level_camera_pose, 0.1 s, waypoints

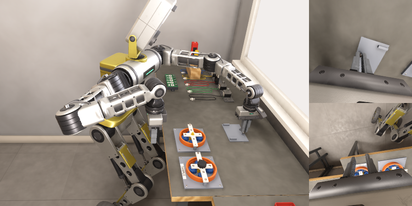R 18 611 778, 0 100 0, -11 0 99, 30. L 469 734 1017, 1 100 -1, -99 0 -12, 8. Base. Camera 773, 2 51 86, 100 -4 0
R505653445500600500489500599030 L617684504501600499401500488008 B500500500

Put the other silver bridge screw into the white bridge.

L604676498501600500401501488000
